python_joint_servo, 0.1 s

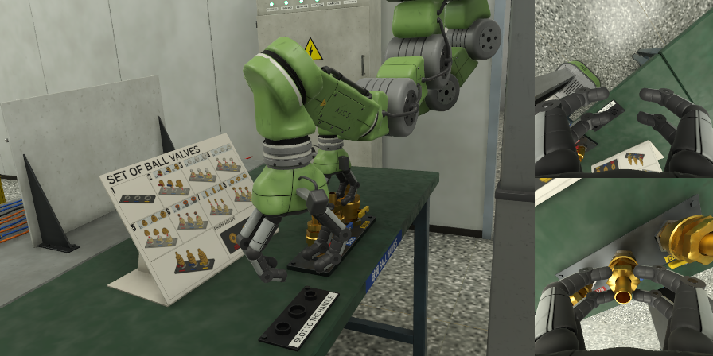R joints -53 -24 59 63 139 121 -51, 300 98 98, 1 0 -100, -45 -89 0, 25, tips 18 -22 130, 18 20 130, -18 20 130, -18 -21 130. L joints 83 -4 62 54 120 148 -96, 133 642 221, 0 0 -100, 67 74 0, 37, tips 19 27 130, 18 -26 131, -18 -26 130, -18 26 131. Torso joints 848. Base. Camera -140 1168 532, 48 -83 -29, -87 -48 -8
right.servo_j([-0.930, -0.416, 1.032, 1.092, 2.419, 2.104, -0.892])
right.gripper.move(0.025)
right.move_thumb(0.018, -0.022, 0.130)
right.move_index(0.018, 0.020, 0.130)
right.move_middle(-0.018, 0.020, 0.130)
right.move_ring(-0.018, -0.021, 0.130)
left.servo_j([1.453, -0.066, 1.088, 0.942, 2.092, 2.585, -1.669])
left.gripper.move(0.037)
left.move_thumb(0.019, 0.027, 0.130)
left.move_index(0.018, -0.026, 0.131)
left.move_middle(-0.018, -0.026, 0.130)
left.move_ring(-0.018, 0.026, 0.131)
torso.move(0.848)
base.move(0.000, 0.000, 0.000)

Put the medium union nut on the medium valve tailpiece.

right.servo_j([-0.933, -0.378, 0.955, 1.149, 2.398, 2.136, -0.377])
right.gripper.move(0.010)
right.move_thumb(0.018, -0.013, 0.126)
right.move_index(0.018, 0.006, 0.123)
right.move_middle(-0.018, 0.006, 0.123)
right.move_ring(-0.018, -0.005, 0.123)
left.servo_j([1.452, -0.065, 1.088, 0.941, 2.091, 2.585, -1.669])
left.move_thumb(0.019, 0.026, 0.130)
left.move_index(0.018, -0.027, 0.131)
